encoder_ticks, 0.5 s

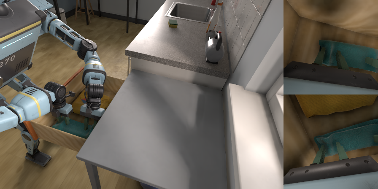R joints 105 31 -100 114 -112 82 -5, 412 -113 675, 0 -6 -100, 100 2 0, 36. L joints 100 1 -85 59 -98 60 -34, 567 -109 678, 1 -44 -90, -100 -2 0, 36. Torso joints 315. Base. Camera 931 -570 1437, -17 72 -67, 95 30 8
3247,2401,909,3342,770,2984,1995,36,3183,2059,1083,2725,934,2733,1655,36,315,0,0,2048

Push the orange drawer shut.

3249,2403,911,3350,772,2988,2000,64,3186,2055,1087,2714,939,2737,1648,64,315,0,0,2048
